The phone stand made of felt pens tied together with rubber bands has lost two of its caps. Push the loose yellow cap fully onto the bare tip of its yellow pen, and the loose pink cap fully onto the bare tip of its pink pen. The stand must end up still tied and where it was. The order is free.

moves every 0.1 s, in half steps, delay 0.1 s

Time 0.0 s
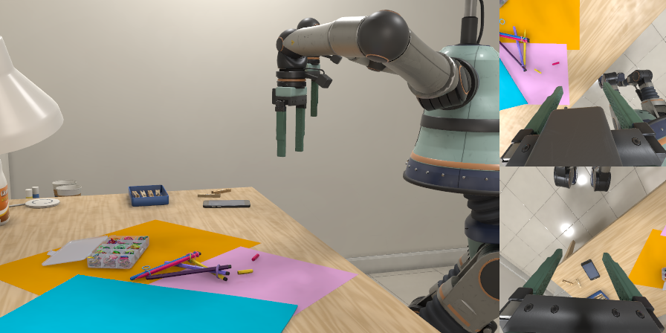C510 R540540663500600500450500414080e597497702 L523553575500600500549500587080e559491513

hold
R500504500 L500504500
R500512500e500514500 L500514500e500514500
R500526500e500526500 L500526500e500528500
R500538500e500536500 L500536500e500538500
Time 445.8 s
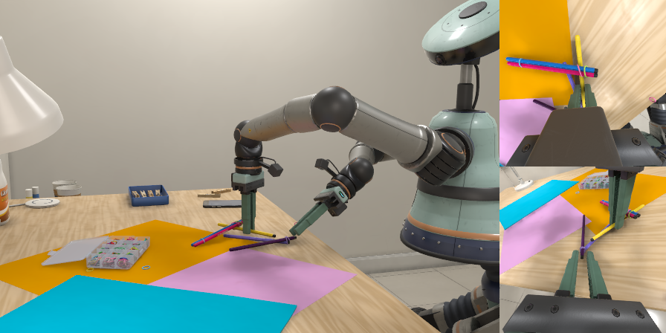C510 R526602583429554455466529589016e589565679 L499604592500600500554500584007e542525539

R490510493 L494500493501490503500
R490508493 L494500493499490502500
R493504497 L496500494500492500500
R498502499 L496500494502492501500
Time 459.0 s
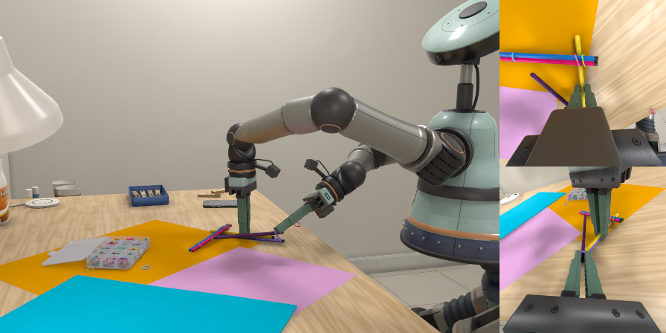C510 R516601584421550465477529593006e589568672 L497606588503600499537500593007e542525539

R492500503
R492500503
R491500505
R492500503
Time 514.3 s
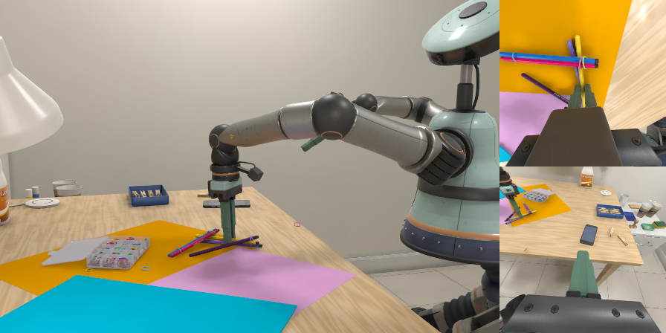C510 R540566683419554478474501597000e645541739 L489606575505600498544500590007e541528536

L506500467
L505500469
L503502473498498499500
L502502481
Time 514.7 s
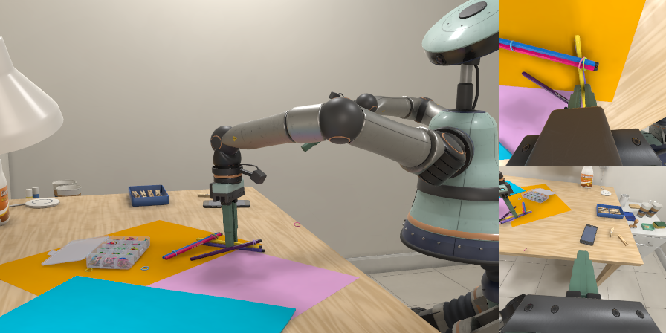C510 R540566683419554478474501597000e645541739 L490605569505600498543500590007e544529531

L500500489
hold
L500502500
hold
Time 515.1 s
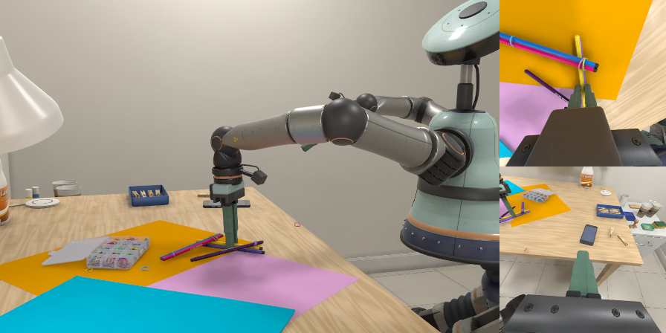C510 R540566683419554478474501597000e645541739 L490605567505600497542500591007e545530529

hold
hold
hold
hold
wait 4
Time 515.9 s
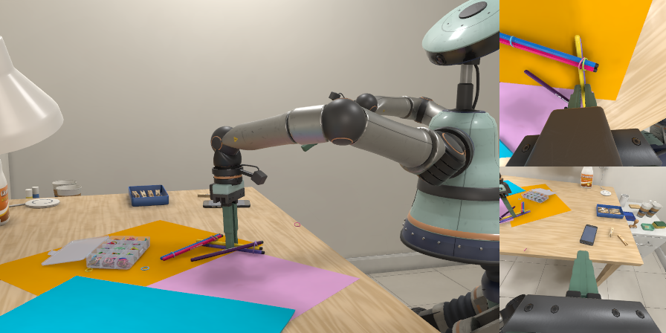C510 R540566683419554478474501597000e645541739 L490605567505600497542500591007e545530529

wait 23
L500498500
L500498500502500501500
L502498501503500503500
L501500503503500503510
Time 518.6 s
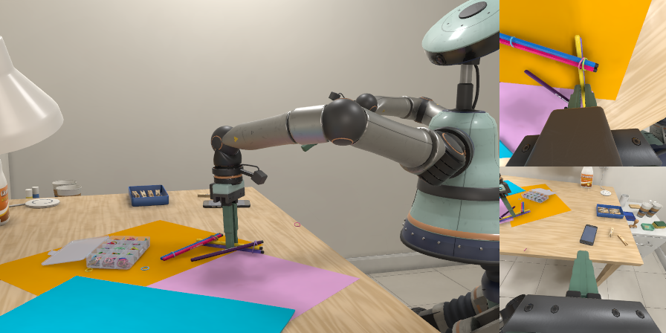C510 R540566683419554478474501597000e645541739 L490605567504600498542500591007e545530529

L501500503501500503506
hold
L500500500
hold
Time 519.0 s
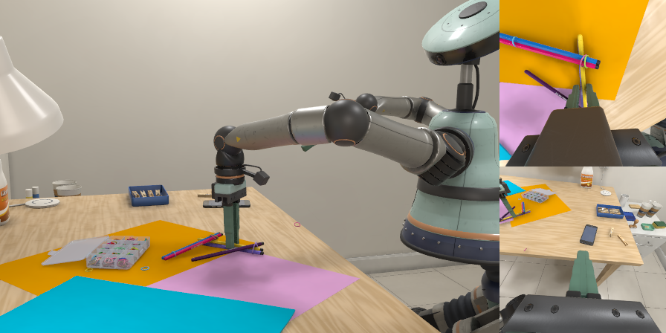C510 R540566683419554478474501597000e645541739 L491605567503600499542500591013e546530527

L497504501
L496508500501500503500
L495510502
L497508503503500503500
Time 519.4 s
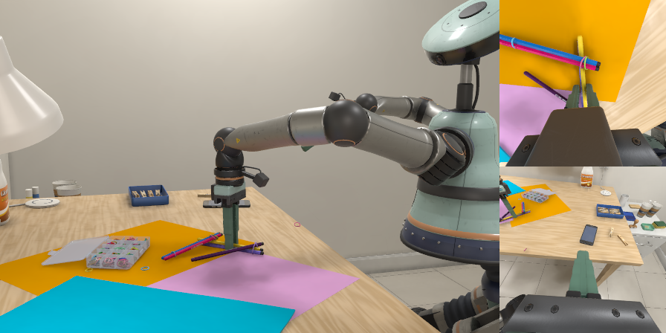C510 R540566683419554478474501597000e645541739 L490606567502600499542500591013e546530527

hold
hold
L500500500
hold
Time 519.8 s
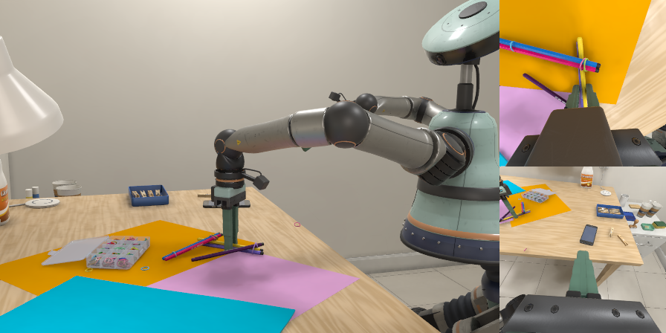C510 R540566683419554478474501597000e645541739 L490607568500600500543499591013e546531527

hold
hold
hold
hold
